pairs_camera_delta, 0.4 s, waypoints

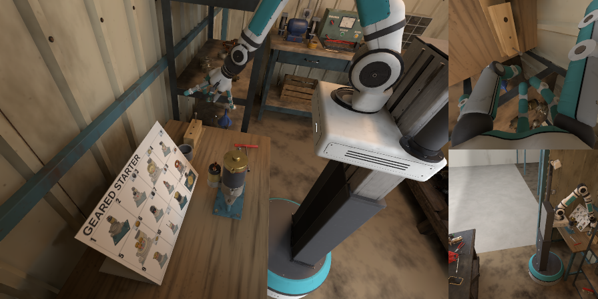R -71 -239 909, -54 39 74, -13 -91 39, 24, tips 0 -20 146, 113 -36 129, 12 16 146, -12 16 147, -113 -37 129. Camera 1498, 8 -71 -70

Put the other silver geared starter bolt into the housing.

position x=-44 y=+20 z=+48 rotation rx=-1.5 ry=+1.9 rz=-25.4 grip=+1 thumb thumb_x=+0 thumb_y=-1 thumb_z=+0 index index_x=+0 index_y=+0 index_z=+0 middle middle_x=+0 middle_y=+0 middle_z=+0 ring ring_x=-1 ring_y=+0 ring_z=+0 little little_x=+0 little_y=+0 little_z=+0
